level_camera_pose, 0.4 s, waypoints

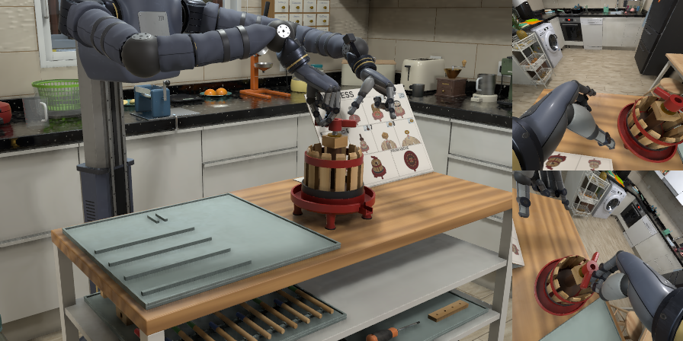R 158 254 1351, 0 100 0, 97 0 -25, 0, tips 16 42 123, 24 51 126, 5 49 124, -10 42 59, -22 41 53. L 307 262 1501, -29 82 -49, -86 0 51, 70, tips 15 12 123, 15 -103 125, 6 -44 74, -10 -40 66, -21 -39 59. Base. Camera 499, 0 27 96, 100 0 0
R539563588500600500597500475000t500500500i500500500m500500500r500500500l500500500 L577565625471582451414500551070t500500500i500500500m500500500r500500500l500500500 B500500500

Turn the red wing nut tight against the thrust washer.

R549563599500600500597500475000t502518493i498491496m500493496r500501499l501499500 L577565626471583452414500551070t499499500i500497499r500500499l499500499
